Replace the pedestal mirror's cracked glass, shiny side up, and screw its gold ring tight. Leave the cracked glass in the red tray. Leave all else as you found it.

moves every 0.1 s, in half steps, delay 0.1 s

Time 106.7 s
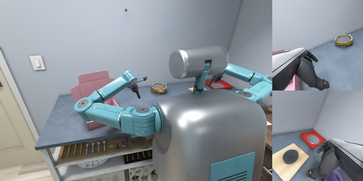C529 R654629519484596523584501555044t515506624i515587625m506543575e687595438 L498626471532594513536501407049t515498624i515409626m506457574e439605396

L403506476496492508500
L393510474496492510500
L391514474496492510500
L391522476494490510500
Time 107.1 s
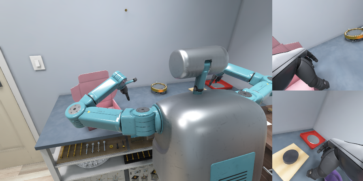C529 R654629519484596523584501555044t515506624i515587625m506543575e687595438 L479628467526596512541501409049t515498624i515409626m506457574e434603382

L397530478494490508500
L425546483496494506500
L454560488498496506500
L480568495
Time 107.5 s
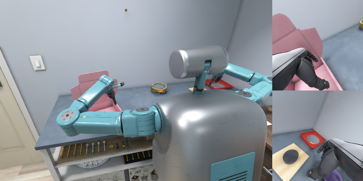C529 R654629519484596523584501555044t515506624i515587625m506543575e687595438 L458634462520598510546499411049t515498624i515409626m506457574e432602369

L498564502
L506554504e500506500
L510540504
L516522509
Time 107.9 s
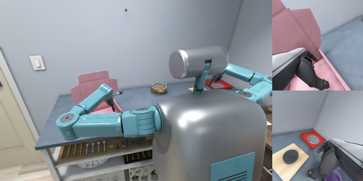C529 R654629519484596523584501555044t515506624i515587625m506543575e687595438 L456648462518598509547500412049t515498624i515409626m506457574e432604367

L524510511
L526502511
L524500509
L534500511500502500500
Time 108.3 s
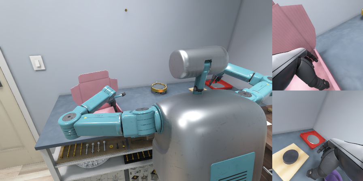C529 R654629519484596523584501555044t515506624i515587625m506543575e687595438 L460651464518598509547500412049t515498624i515409626m506457574e433606370

L546500512
L560500514500504500500
L567500517500504500500
L579500521500506500500
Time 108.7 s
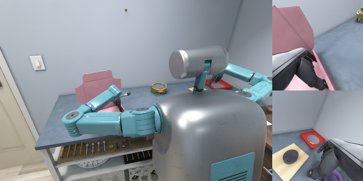C529 R654629519484596523584500555044t515506624i515587625m506543575e687595438 L469651466518598509546500411049t515498624i515409626m506457574e434609376

L587500523500506500500
L591500523500506500500e529518573
L593500523e533514575
L593500525500504500500
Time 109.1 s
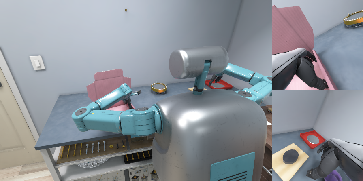C529 R654629519484596523584500555044t515506624i515587625m506543575e687595438 L487651471518598508542500409049t515498624i515409626m506457574e439613390

L593500527
L593500529
L593500529
L591500527e564508568
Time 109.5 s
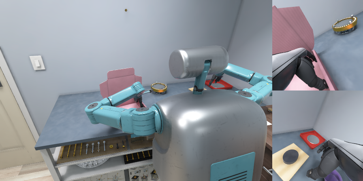C529 R654629519484596523584500555044t515506624i515587625m506543575e687595438 L506650477519598508540500409049t515498624i515409626m506457574e449617407

L591500527e566502564
L591500529e572502561
L593500529e576504557
L593500529e578500551
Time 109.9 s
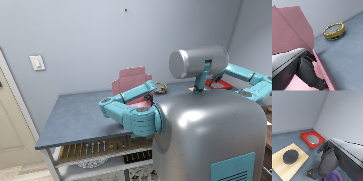C529 R654629519484596523584500555044t515506624i515587625m506543575e687595438 L526651483519598508540500409049t515498624i515409626m506457574e463618421

L593500529e580498545
L591500529e583496539
L591500527e583494533
L587498527
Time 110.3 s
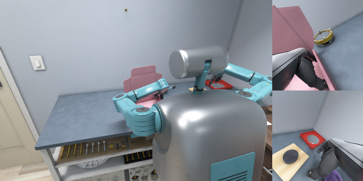C529 R654629519484596523584500555044t515506624i515587625m506543575e687595438 L545651489518598508540499409049t515498624i515409626m506457574e481618432

L583498525
L575500523e567474519
L565500520502502498500e555458518
L553500516e544458514
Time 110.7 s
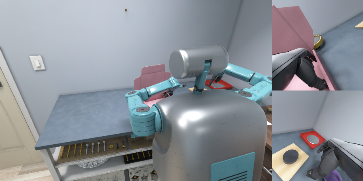C529 R654629519484596523584500555044t515506624i515587625m506543575e687595438 L563651494518598508540499409049t515498624i515409626m506457574e498614437

L542500514e540466509
L532500511e532474505
L524498507e524482503
Le512490502
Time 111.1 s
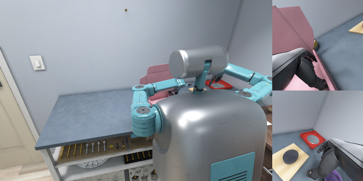C529 R654629519484596523584500555044t515506624i515587625m506543575e687595438 L572651497519598508540500408049t515498624i515409626m506457574e507607439

hold
L500500500
hold
hold
hold
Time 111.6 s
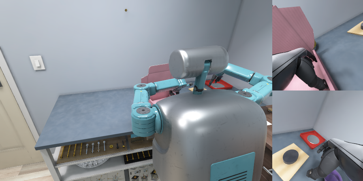C529 R654629519484596523584501555044t515506624i515587625m506543575e687595438 L574650498519598508540500408049t515498624i515409626m506457574e508606439

L492496498
L486490493
L482476491
L484462491e482468503
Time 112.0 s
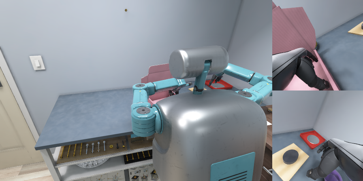C529 R654629519484596523584501555044t515506624i515587625m506543575e687595438 L572649497519598508540500408049t515498624i515409626m506457574e506605439

R500498500 L486444489e482446503
R500492498 L485430485e482432501
R496470492 L483416479e474422495
R493448484500498500500 L477412469500502500500e468416491
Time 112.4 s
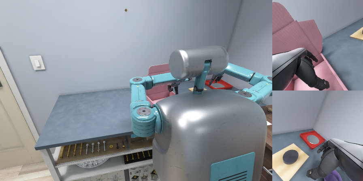C529 R654628518484596523584501555044t515506624i515587625m506543575e687595438 L569636494519598509540500408049t515498624i515409626m506457574e502596439

R485444473500496500500 L468422449500504498500e449430484
R481456465500494500500 L456438432500506498500
R479470461500494498500 L451456426500508498500
R479480461498494498500 L453472428498508498500
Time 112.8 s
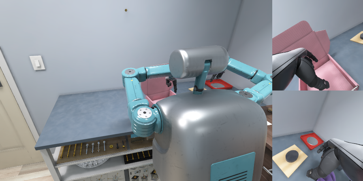C529 R651617512483596523582500557044t515506624i515587625m506543575e687592437 L561621483521597509537501407049t515498624i515409626m506457574e492582437

R483488465498494500500 L458484436498506498500
R487492472 L466490447500506498500
R491496480500496500500 L475496461
R492500488 L483500475498502500500
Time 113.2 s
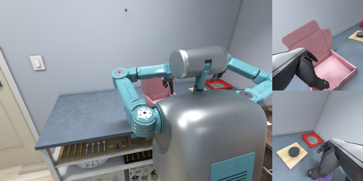C529 R648615506483596522580500560044t515506624i515587625m506543575e689592435 L554618471523597509533501406049t515498624i515409626m506457574e479580432

R496502494 L492500490
hold
R500500500 L500500500
hold
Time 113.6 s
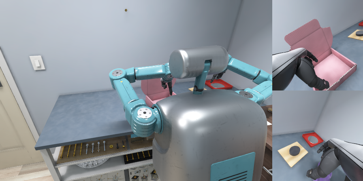C529 R647615504483596522579500561044t515506624i515587625m506543575e689592434 L552618468523597508532500405049t515498624i515409626m506457574e477581431

hold
hold
hold
hold
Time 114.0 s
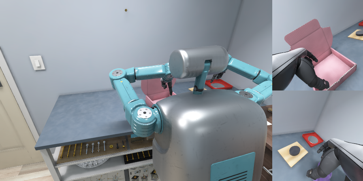C529 R647615504483596522579500561044t515506624i515587625m506543575e689592434 L552618468523597508532500405049t515498624i515409626m506457574e477581431

hold
